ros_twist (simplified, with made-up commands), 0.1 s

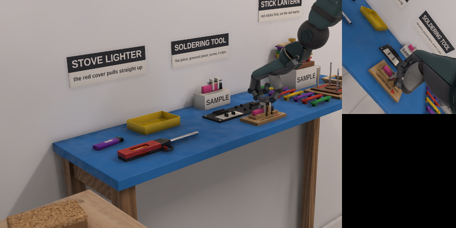R 469 196 44, 8 1 -100, 90 43 8, 0, tips 17 40 104, 20 51 105, 7 44 66. Base. Camera -535 919 391, 88 -39 -29, -41 -91 -4

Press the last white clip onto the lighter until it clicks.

twist: {linear: {x: -0.001, y: 0.001, z: -0.029}, angular: {x: 0.00, y: 0.00, z: 0.00}}
gripper: {position: 0.000}
thumb: {thumb_x: 0.000, thumb_y: 0.000, thumb_z: 0.000}
index: {index_x: 0.000, index_y: 0.000, index_z: 0.000}
middle: {middle_x: 0.000, middle_y: 0.000, middle_z: 0.000}
cmd_vel: {linear: {x: -0.002, y: 0.000}, angular: {z: -0.01}}
